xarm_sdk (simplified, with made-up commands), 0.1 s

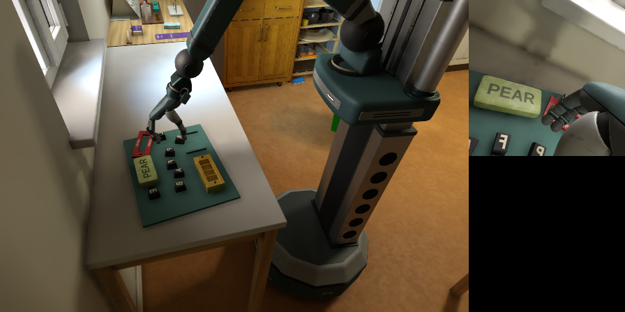R 618 61 898, -18 18 -97, 96 -20 -22, 69, tips 15 4 125, 21 86 126, 4 89 125. Camera 542 796 1479, -12 -73 -67, -99 14 3
arm.set_servo_cartesian([618.3, 60.8, 897.9, -167.4, -8.1, 76.4])
arm.set_gripper_position(607)
arm.move_thumb(14.9, 3.8, 124.7)
arm.move_index(21.1, 86.3, 125.5)
arm.move_middle(4.4, 88.6, 125.2)

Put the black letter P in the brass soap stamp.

arm.set_servo_cartesian([625.6, 47.1, 884.4, -176.9, -2.3, 89.7])
arm.set_gripper_position(540)
arm.move_thumb(15.0, 8.5, 124.9)
arm.move_index(21.1, 83.8, 125.6)
arm.move_middle(4.4, 85.2, 125.1)
